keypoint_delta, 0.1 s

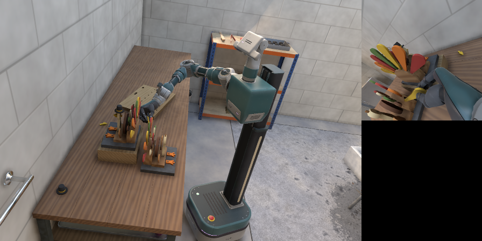R -72 834 1262, 19 31 -93, -98 15 -15, 1, tips 15 38 124, 23 53 126, 6 54 125, -10 43 56, -22 42 51. Base. Camera 960, 7 54 84, 99 -13 0

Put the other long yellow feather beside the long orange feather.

R498504497494497498503496500t504521492i497487495m500492496r500499500l501499501 B500500500
